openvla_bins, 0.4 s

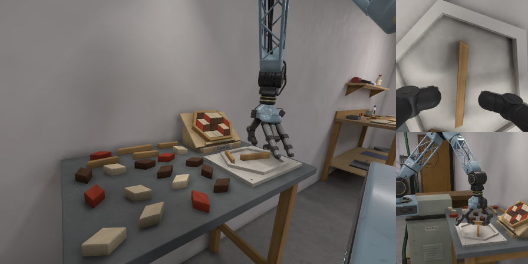R 258 60 753, -7 97 24, 36 25 -90, 44, tips 0 -37 161, 30 123 158, 0 29 160, -30 123 159. Base. Camera 295, 7 -97 -24

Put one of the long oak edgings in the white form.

118 145 128 128 130 128 35 128 137 127 128 128 128 128 119 128 128 128 128 128 128 128
